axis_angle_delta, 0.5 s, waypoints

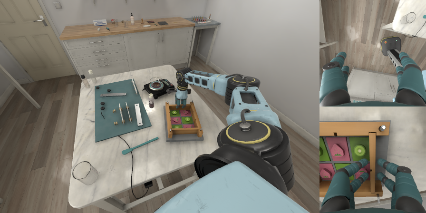R 454 -554 68, 0 0 -100, 76 -65 0, 19, tips 19 -18 131, 19 18 131, -19 18 131, -19 -18 131. L 359 370 475, 0 0 -100, -19 -98 0, 112, tips 19 66 131, 19 -66 131, -19 -66 131, -19 66 131. Base. Head -43 46. Camera 113 -56 653, 51 -48 -71, -68 -73 0

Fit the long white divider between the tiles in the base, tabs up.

right position: 1.9 6.4 9.0; gripper: 1.9; thumb: 0.0 0.0 0.0; index: 0.0 -0.1 0.0; middle: 0.0 -0.1 0.0; ring: 0.0 0.0 0.0
left position: 0.0 0.1 0.0; rotation: 0.06 -0.08 1.00 0.9
base: 0.0 0.0 0.0
